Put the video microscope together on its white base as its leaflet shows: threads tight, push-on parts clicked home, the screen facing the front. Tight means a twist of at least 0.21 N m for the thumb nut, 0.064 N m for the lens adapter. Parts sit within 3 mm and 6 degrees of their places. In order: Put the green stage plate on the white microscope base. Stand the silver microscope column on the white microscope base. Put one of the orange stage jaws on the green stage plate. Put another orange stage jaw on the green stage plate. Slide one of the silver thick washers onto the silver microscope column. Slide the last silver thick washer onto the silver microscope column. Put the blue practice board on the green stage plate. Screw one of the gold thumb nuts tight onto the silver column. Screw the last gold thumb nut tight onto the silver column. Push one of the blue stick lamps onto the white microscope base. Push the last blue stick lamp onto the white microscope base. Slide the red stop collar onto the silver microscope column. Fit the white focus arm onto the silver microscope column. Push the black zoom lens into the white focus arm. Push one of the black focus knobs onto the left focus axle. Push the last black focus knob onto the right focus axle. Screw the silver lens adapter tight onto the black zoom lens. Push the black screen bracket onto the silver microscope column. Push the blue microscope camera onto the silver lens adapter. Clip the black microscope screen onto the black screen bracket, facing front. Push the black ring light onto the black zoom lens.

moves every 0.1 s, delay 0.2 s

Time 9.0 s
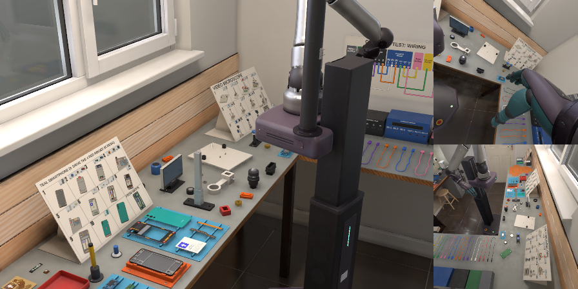C525 R625663715500600500427500569096t515488623i521606624m504606625r487607622l472604602e581555693

hold
B505499500
B516495500
B531491500
B543487500
B551485500
B553485500
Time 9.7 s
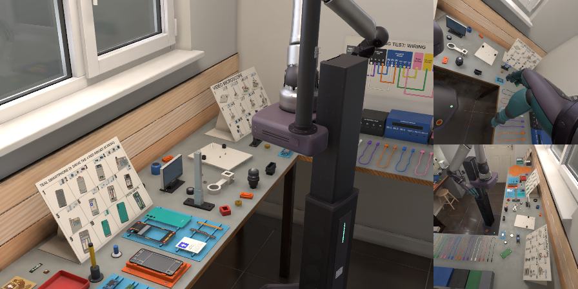C525 R619663725500600500427500569096t515488623i521606624m504606625r487607622l472604602e574555703

R501500499 B549486500
B539489500
B526492501
B511497501
hold
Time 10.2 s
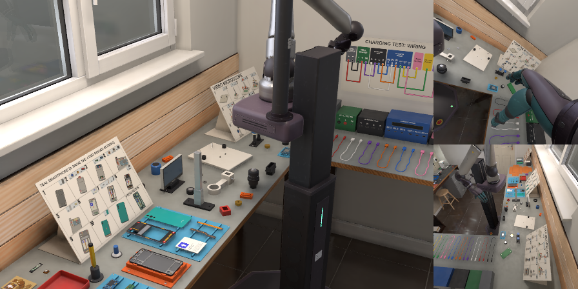C525 R606663748500600500427500569096t515488623i521606624m504606625r487607622l472604602e562555725

hold
hold
hold
hold
hold
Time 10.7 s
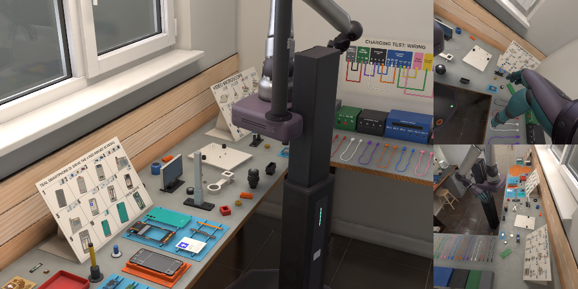C525 R606663747500600500427500569096t515488623i521606624m504606625r487607622l472604602e562555725

hold
hold
R500504500e500504500
R500512500e500512500
R500521500e500521501
R500529499e501527503
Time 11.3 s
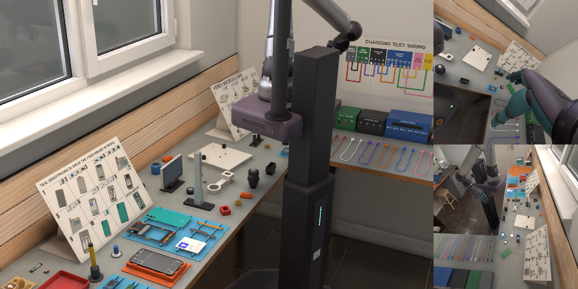C525 R606664748500600500427500569096t515488623i521606624m504606625r487607622l472604602e562557725

R499532499e502529504
R499530499e501528503
R500527500e500527501
R500522500e498525496
R500514500e497518494
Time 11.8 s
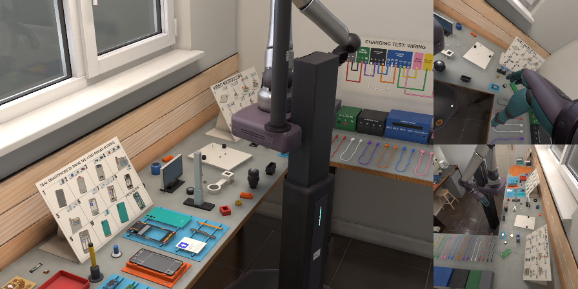C525 R606677747500600500427500569096t515488623i521606624m504606625r487607622l472604602e563568727

hold
hold
hold
hold
hold
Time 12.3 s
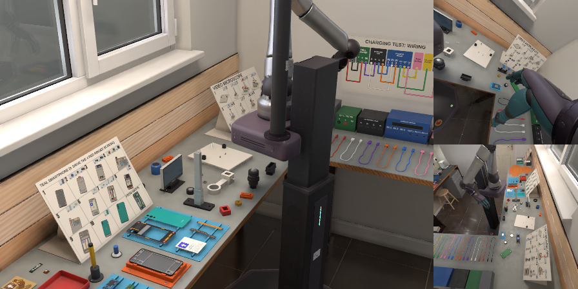C525 R606680748500600500427500569096t515488623i521606624m504606625r487607622l472604602e562573725

Ri501500500r500495501
Rm501500500r500472499l501485506
Ri502500500m502500500r501441477l505454502
Rr502443452l507438477
Rr504470449l505456453
Rl502485461
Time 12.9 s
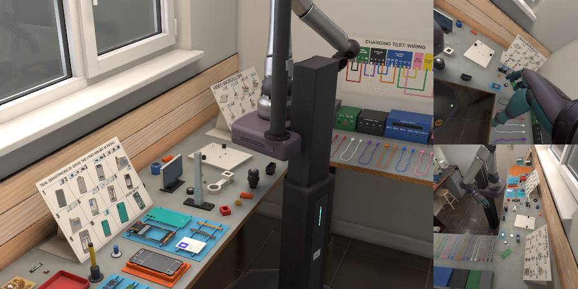C525 R606680748500600500427500569096t515488623i523605624m505606625r487556609l474568608e562573725

Rl501500480
hold
R499498501t500509501i500488501m500491500r500500499l501500497
R499495503t500512501i500486501m500488500
R498497511500502500500t500507501i500494500m500488500
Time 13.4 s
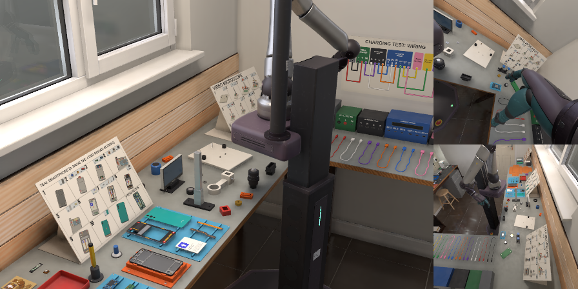C525 R606680748500600500427500569096t515488623i523605625m506606625r490540567l479539561e562573725

R497509526500504500500t500505500i501497500m500495500
R496522540500506500500m501500500
R495533549500508500500t500512501i500493501m500497500r500500499l500500499
R494537552500508500500t500503500i500499500m500498500r500499500l500500499
R494539552501508500500t500511500i499495500m500493499r500500498l500500499
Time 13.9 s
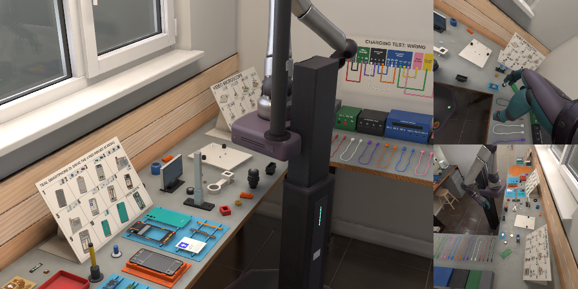C525 R605684757500600500431500572077t515501624i524592626m506594625r490540566l479539560e561576732

R494539552501509500500t500496499i500502499m501500500r500500501l500500501
R494540552501509499500m500501500
R494540552501509499500r500500501
R494540553501508499500m500501500
R494539553501508500500
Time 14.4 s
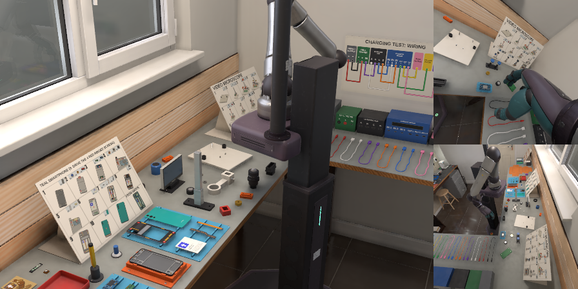C525 R603700779500600499440500580072t515504624i524590625m506591625r490540566l479539560e562588748

R494539552501509500500
R494539552501509500500
R494539552501509499500
R494539552501508499500
R494539553501508499500
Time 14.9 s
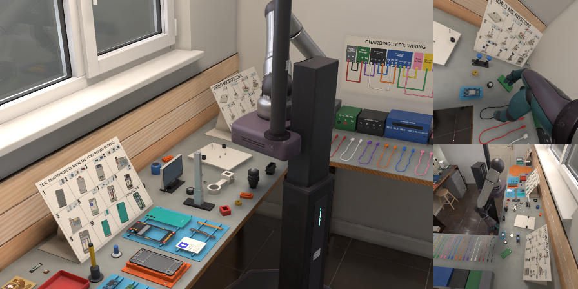C525 R600717802499600499450500587074t515502624i524591625m507591625r490540566l479539560e562602761

R495539553501509500500
R494538553501509500500
R494538552501509500500
R494538552501508499500
R495537549501508499500
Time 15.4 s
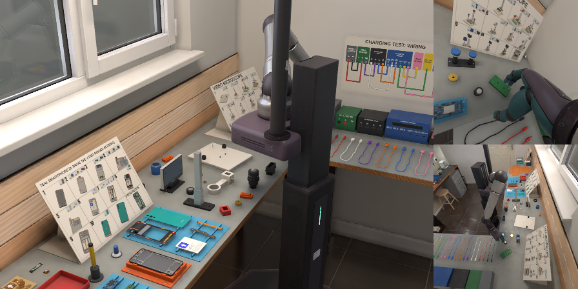C525 R597734825499600499461501592074t515502624i524591625m507591625r490540566l479539560e561620770

R495534543501507500500
R497528534501506500500
R498522522
R500515511
hold
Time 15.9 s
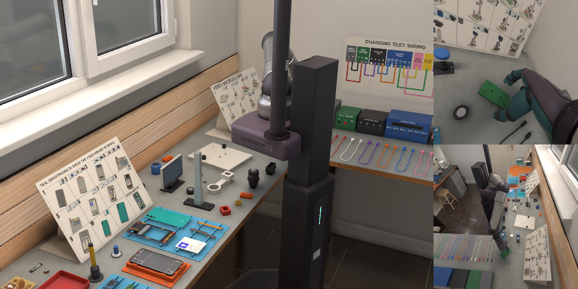C525 R595749843499600499471501596074t515502624i524591625m507591625r490540566l479539560e561636775

hold
hold
hold
hold
hold
hold
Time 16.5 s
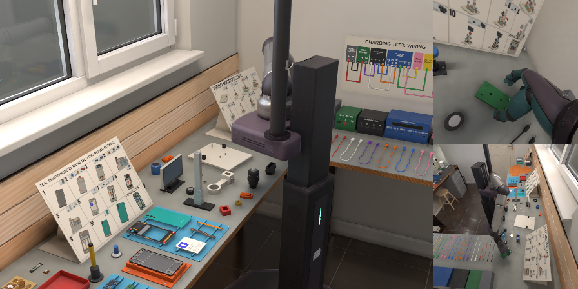C525 R595752845500600499472501596074t515502624i524591625m507591625r490540566l479539560e562639776

R500498498
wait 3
R499505500501501500500
R498511501501502500500
R498521502500502500500
R498526502500502500500
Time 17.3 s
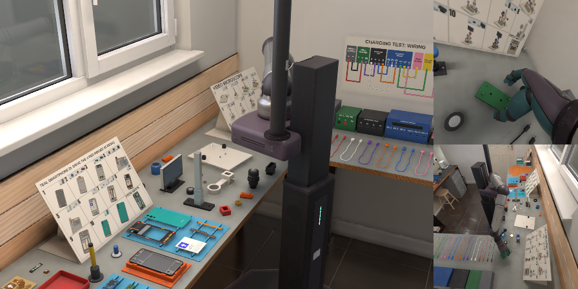C525 R595753845500600500472500596074t515502624i524591625m507591625r490540566l479539560e562639776

R499525501
R500517500
R500509499
hold
hold
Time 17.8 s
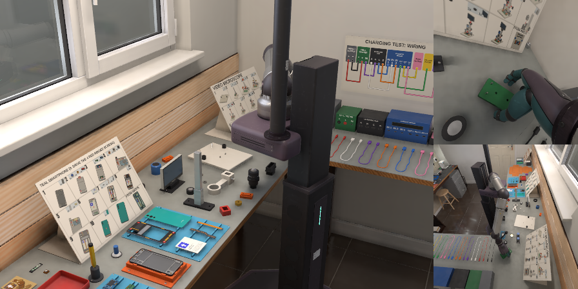C525 R595762846500600500474500597074t515502624i524591625m507591625r490540566l479539560e563647777

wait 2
R500501499
R500503499
R500504499
R500504499
R500504499
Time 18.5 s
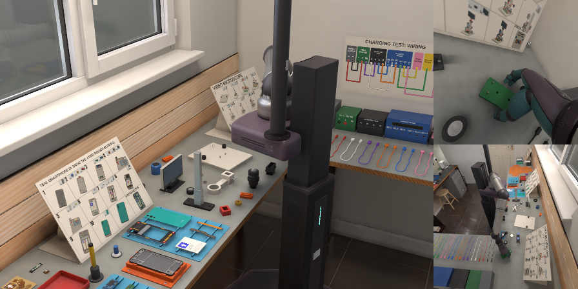C525 R594763846500600500474500597074t515502624i524591625m507591625r490540566l479539560e564648777

R500505499
R500505499
R500505499
R500499499
hold
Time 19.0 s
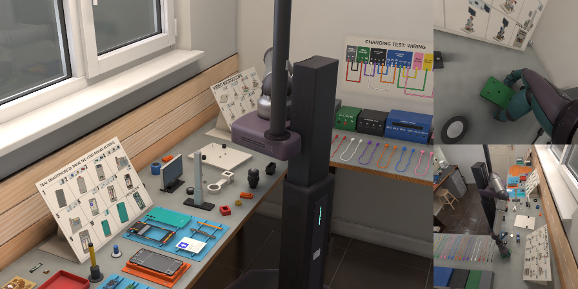C525 R594765846500600500474500597074t515502624i524591625m507591625r490540566l479539560e564650777

hold
R500499498
Rm499502500
Rm499502500
Rt500504500i500496500m499498500
Rt500514500i500487500m500488500
Ri500486500
Rt500512500i500488500m501488500
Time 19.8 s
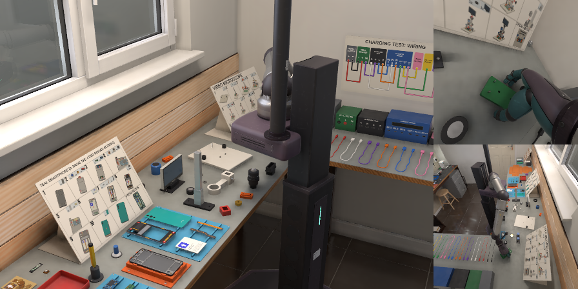C525 R594765846500600500474500597064t515507624i524585625m506588625r490540566l479539560e564649777

Rt500501500i499500500m500501500
Rt501510500i499497500m500499500r500500498l500500498
Rt502519497i499492499m500495499r500500497l501500497
Rt502523496i499489498m500492498r500500497
R500499499t501521496m500491498r500500497l501501497
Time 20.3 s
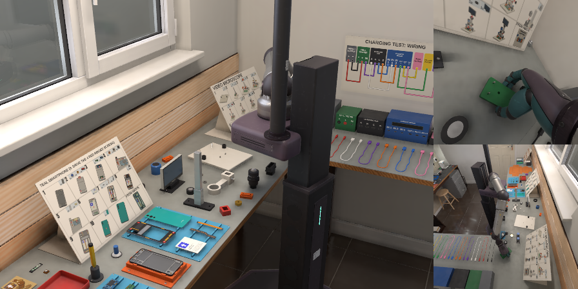C525 R594765846500600500474500597052t515514624i523580625m506581625r490540564l479539558e564649777

Rt501523496i499485498m500488498r500500497
Rr500500497l500500498
Rr500500497l500500498
hold
Rm499489498r500501497l500501498
